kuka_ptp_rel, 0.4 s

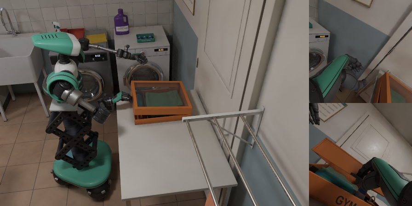R joints 60 21 -113 105 -52 -100 109, 452 23 109, 90 4 -44, 44 2 90, 4, tips 15 35 125, 20 55 125, 4 55 126, -12 54 122, -27 51 108. L joints 38 81 -44 109 23 -32 135, 598 365 230, 68 -54 -49, -62 -79 1, 31, tips 15 -24 124, 21 -70 126, 4 -70 126, -12 -70 121, -27 -72 109. Torso joints 286. Base. Camera 479 -1726 1418, 7 78 -62, 99 -10 -1

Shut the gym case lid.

R: PTP_REL {A1 -1.24, A2 -0.68, A3 -0.52, A4 -2.27, A5 -1.47, A6 -0.12, A7 1.57}
R: GRIP(0.0)
